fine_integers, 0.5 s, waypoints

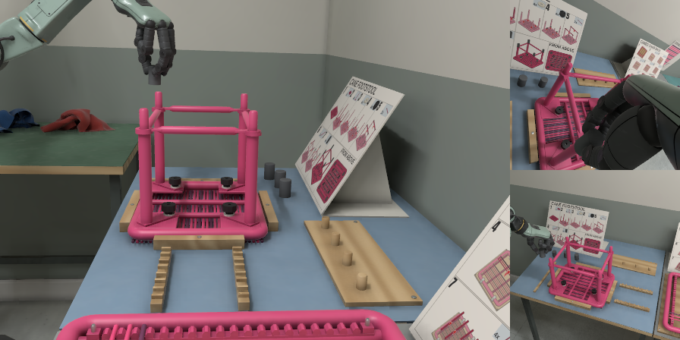R 579 41 291, 1 1 -100, 80 -60 0, 15, tips 17 38 148, 33 71 150, 7 73 149, -13 51 67. Base. Camera 794 -1097 372, 2 96 -27, 100 -1 3
57925,4136,29117,-28054,-14042,-131,1508,1748,3799,14779,3278,7112,15007,736,7321,14936,-1343,5129,6722,0,0,0

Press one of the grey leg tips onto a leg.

58585,98,30741,-28093,-14038,-38,40,2551,7002,13477,2777,5293,14257,712,5795,14196,-1339,5108,6769,6,0,3
